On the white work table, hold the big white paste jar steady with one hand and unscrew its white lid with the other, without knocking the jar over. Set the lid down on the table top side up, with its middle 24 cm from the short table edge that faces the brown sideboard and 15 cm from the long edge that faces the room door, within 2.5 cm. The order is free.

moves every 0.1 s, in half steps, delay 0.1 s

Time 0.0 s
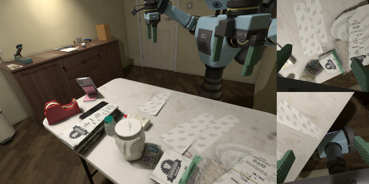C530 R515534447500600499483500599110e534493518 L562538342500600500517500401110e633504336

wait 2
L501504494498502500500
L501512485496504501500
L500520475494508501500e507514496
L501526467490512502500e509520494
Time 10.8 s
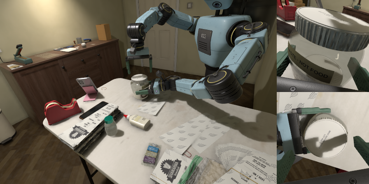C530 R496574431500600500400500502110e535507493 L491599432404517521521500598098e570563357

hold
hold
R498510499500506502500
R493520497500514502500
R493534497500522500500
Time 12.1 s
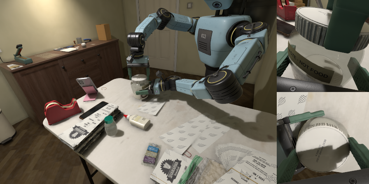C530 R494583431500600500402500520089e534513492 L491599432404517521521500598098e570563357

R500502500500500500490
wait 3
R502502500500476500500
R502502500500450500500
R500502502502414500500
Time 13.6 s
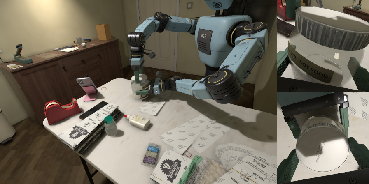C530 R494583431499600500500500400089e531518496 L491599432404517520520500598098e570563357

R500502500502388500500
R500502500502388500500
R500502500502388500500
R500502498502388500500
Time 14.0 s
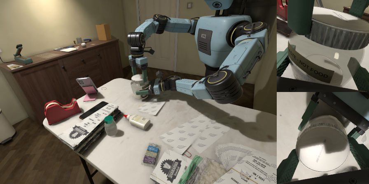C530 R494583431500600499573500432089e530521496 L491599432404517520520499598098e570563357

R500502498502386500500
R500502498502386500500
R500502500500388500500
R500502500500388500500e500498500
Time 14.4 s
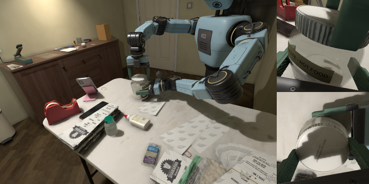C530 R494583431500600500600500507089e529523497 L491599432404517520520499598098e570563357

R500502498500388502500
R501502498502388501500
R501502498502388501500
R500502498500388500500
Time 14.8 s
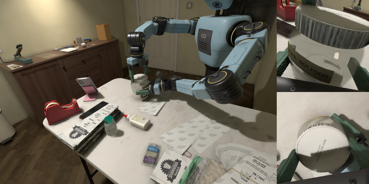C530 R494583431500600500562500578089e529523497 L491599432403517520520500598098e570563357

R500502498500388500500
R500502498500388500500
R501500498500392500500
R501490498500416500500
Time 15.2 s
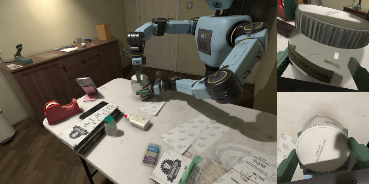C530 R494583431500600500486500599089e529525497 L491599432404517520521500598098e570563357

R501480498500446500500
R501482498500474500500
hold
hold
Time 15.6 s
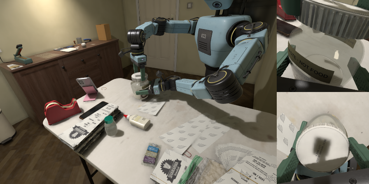C530 R494580431499600500461500592089e529524497 L491599432404518521521500598098e570563357

R498486500
R500470500
R500446500
R500426500 L500498500
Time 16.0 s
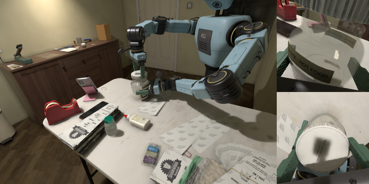C530 R494571431499600500462500592089e530521496 L491599432404517521521500598098e570563357

R500412500 L500486500
R500412500 L499468496
R500426500 L497442476500498500500
R499448502 L496428454500492500500
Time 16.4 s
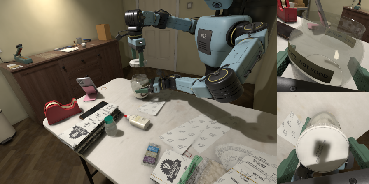C530 R494556431499600500462500592089e533512493 L491593430404518520520500598098e570559354

R490478509500502500500 L491436426500484500500
R476502520 L490454404500476502500
R455528537500504500500 L489472390500472502500e537476465
R441548548500506500500 L488486388500470500500e533480472
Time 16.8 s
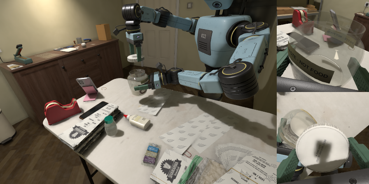C530 R489555435500600500463500593089e532513495 L489583411402518505505500600098e577552346

R438566553500506500500 L488494386500470500500e531486476
R445580548500506500500 L490498385500470500500e530488479
R456592539500508500500 L492498385500470502500
R464600531500508500500 L492498385500470500500
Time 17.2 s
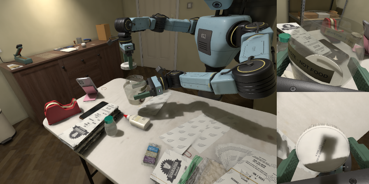C530 R477572445500600500468500595089e528522500 L486582386403517483482500598098e584549341

R472604523500508502500 L492500387500470500500
R481606517500506502500 L492498387498470500500
R486606511500506500500 L494500386500470500500
R492602508500506500500 L494502386500470500500e511492493
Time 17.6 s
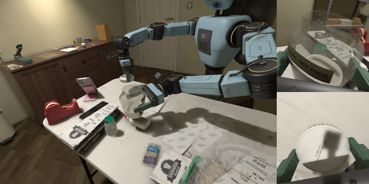C530 R472597449500600500474500596089e527534500 L484582359410518459459500591098e589548339

R497588503 L495510388500470500500e503494497
R498570500 L495518390498472500500e500500500
R498548500 L496536400500474500500
R500528500 L497552417500478500500
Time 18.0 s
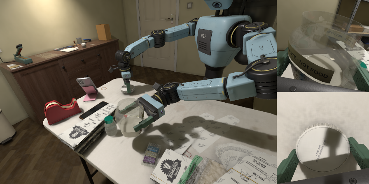C530 R472610450500600500474500597089e529544497 L483587338419518444443500582098e589549339

R500512500 L498558447500488500500
L499558476500496500500
L501546494
L500528502
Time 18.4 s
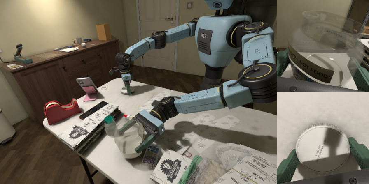C530 R472612450500600500474500597089e529544496 L482598331423518439438500579098e586554341

L500512502
hold
hold
R500504500500500500521 L500504500500500500512
hold
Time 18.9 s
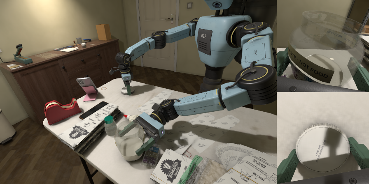C530 R472612450500600500474500597091e529544496 L482600331423517439438500578098e586555341

hold
R500498500
R500486500 L505498505
R498470500 L515496513
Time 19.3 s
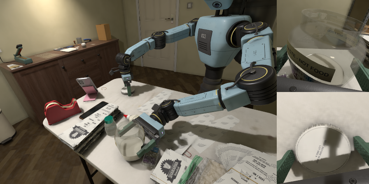C530 R472612450500600500474500597110e529544496 L483600331423517439438500578110e586555341

R502444501 L533492525
R509416504 L553488541
R514410509 L564478553
R517428510 L566464553
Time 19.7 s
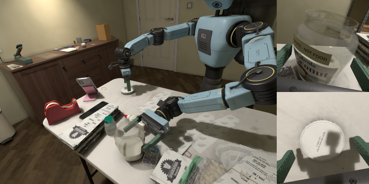C530 R473598450499600500474500597110e526534504 L491598338423518439438500579110e592554338

R514458507 L557460544e527478484
R507482504 L543462533
L523472519
L508488506
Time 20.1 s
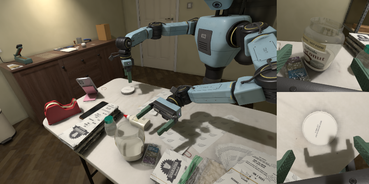C530 R475590452500600500474500597110e525531508 L503590347423518439438500579110e596550336

L502498500
hold
hold
hold
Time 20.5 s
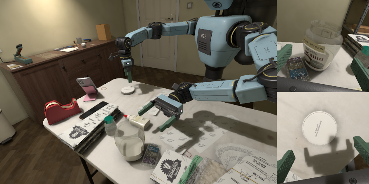C530 R475590452500600500474500597110e525531508 L503589347423517439438500579110e597550335

hold
hold
hold
hold
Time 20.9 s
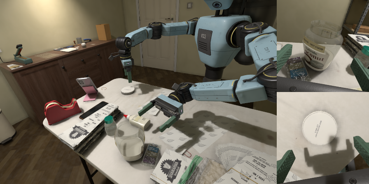C530 R475590452500600500474500597110e525531508 L503589347423517439438500579110e597550335

hold
hold
hold
hold
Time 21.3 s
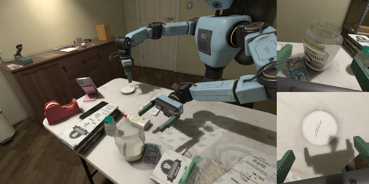C530 R475590452500600500474500597110e525531508 L503589347423517439438500579110e597550335

done
